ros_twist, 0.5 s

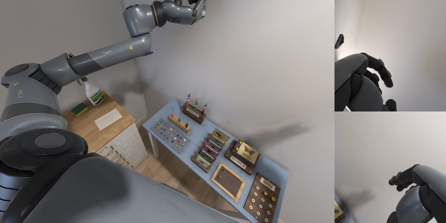R 421 -436 1374, 0 0 -100, 100 0 0, 96, tips 17 -13 122, 29 106 123, 6 107 125, -18 107 121. L 649 130 1503, 73 -34 59, 5 89 45, 10, tips 17 -28 107, 26 -65 109, 6 -44 75, -13 -40 67. Base. Head 22 53. Camera 119 27 1571, 56 23 -80, 37 -93 0

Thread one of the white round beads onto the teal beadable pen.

right_twist: {linear: {x: 0.000, y: 0.000, z: 0.000}, angular: {x: 0.00, y: 0.00, z: 0.00}}
right_gripper: {position: 0.096}
right_thumb: {thumb_x: 0.000, thumb_y: 0.000, thumb_z: 0.000}
right_index: {index_x: 0.000, index_y: 0.000, index_z: 0.000}
right_middle: {middle_x: 0.000, middle_y: 0.000, middle_z: 0.000}
right_ring: {ring_x: 0.000, ring_y: 0.000, ring_z: 0.000}
left_twist: {linear: {x: 0.030, y: 0.037, z: -0.183}, angular: {x: -1.26, y: 1.86, z: -0.03}}
left_gripper: {position: 0.010}
left_thumb: {thumb_x: 0.000, thumb_y: 0.000, thumb_z: 0.000}
left_index: {index_x: 0.000, index_y: 0.000, index_z: 0.000}
left_middle: {middle_x: 0.000, middle_y: 0.000, middle_z: 0.000}
left_ring: {ring_x: 0.000, ring_y: 0.000, ring_z: 0.000}
cmd_vel: {linear: {x: 0.000, y: 0.000}, angular: {z: 0.000}}
head: {pan: 0.00, tilt: 0.00}
